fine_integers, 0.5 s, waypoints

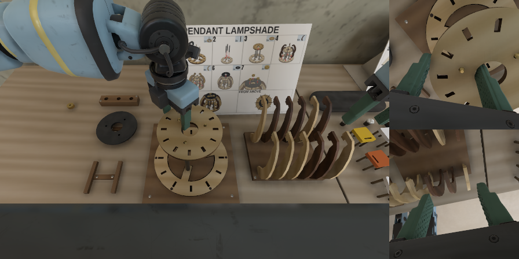R 391 -357 249, 0 1 -100, 0 -100 -1, 60. L 439 47 189, -1 0 -100, -70 -71 0, 60. Base. Head 0 57. Camera 178 0 533, 54 0 -84, 0 -100 0
39085,-35668,24892,-31365,25,-26,6008,43907,4655,18863,-29039,11952,125,6016,0,0,0,-7,9950

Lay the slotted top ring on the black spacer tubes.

35659,-42991,26132,-29823,4162,-651,6008,43907,4655,18663,-29091,11825,126,5044,6,1,1,-10,9948
